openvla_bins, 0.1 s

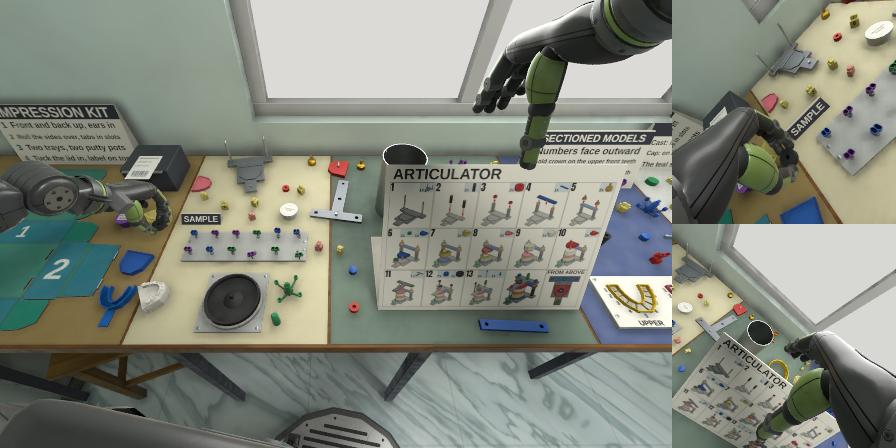R 204 -116 359, 0 64 77, -10 -76 64, 96, tips 15 -12 123, 21 106 124, 4 106 125, -13 107 122, -28 104 102. L -389 -2 643, 1 64 77, -22 75 -62, 19, tips 15 -30 124, 24 -63 125, 6 -64 125, -10 -43 56, -22 -42 51. Base. Camera 561, 0 -64 -77

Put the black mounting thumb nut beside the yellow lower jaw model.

128 128 128 128 128 128 255 128 128 128 128 128 128 128 128 128 128 128 128 128 128 128 128 129 131 129 127 127 11 128 128 128 128 128 128 128 128 128 128 128 128 128 128 128 128 128 128
